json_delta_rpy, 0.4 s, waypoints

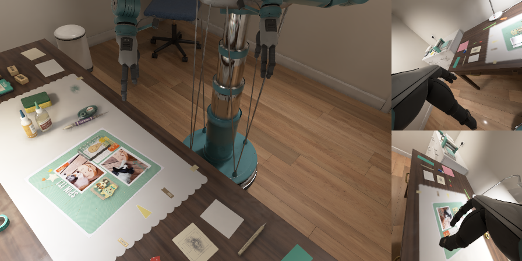R 337 -360 971, 0 0 -100, 100 0 0, 76, tips 20 5 124, 20 46 120, 4 147 109. L 295 41 1022, 0 0 -100, -100 -5 0, 96, tips 15 12 123, 21 -106 124, 4 -106 125. Camera 1095 -197 1498, -72 4 -69, 1 100 4

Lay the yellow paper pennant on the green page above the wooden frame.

{"right": {"position": {"x": 0.0, "y": 0.1, "z": -0.1}, "thumb": {"thumb_x": -0.1, "thumb_y": 0.1, "thumb_z": 0.0}, "index": {"index_x": 0.0, "index_y": -0.2, "index_z": -0.1}, "middle": {"middle_x": 0.0, "middle_y": 0.2, "middle_z": -0.2}}, "left": {"position": {"x": 34.7, "y": 162.8, "z": -0.3}, "rotation": {"roll": 0.2, "pitch": -0.3, "yaw": 7.1}}}
